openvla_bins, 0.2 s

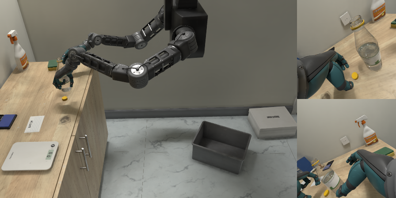R -476 -233 1776, -13 87 -47, -99 -9 12, 90, tips 15 -6 124, 21 99 125, 4 99 125, -12 100 122. L -467 -74 1625, 4 79 61, 99 -12 8, 46, tips 15 -16 124, 24 -77 125, 6 -77 125, -10 -41 66. Base. Camera 1804, -3 -80 -61

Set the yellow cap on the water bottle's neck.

123 143 120 103 131 131 239 128 128 128 128 128 128 128 128 128 128 128 128 118 150 145 128 127 127 123 128 128 128 128 128 128 128 128 128 128 128 128 128 128 128
